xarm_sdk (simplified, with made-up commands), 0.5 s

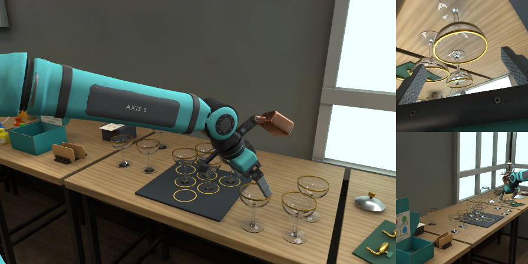R 608 -166 143, 51 -16 -84, 30 96 0, 110. Camera 6 -567 540, 66 66 -34, 71 -71 1
arm.set_servo_cartesian([608.0, -166.0, 142.9, 179.9, 32.4, 162.7])
arm.set_gripper_position(850)

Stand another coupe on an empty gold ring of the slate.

arm.set_servo_cartesian([615.9, -168.2, 122.5, 179.8, 32.4, 162.7])
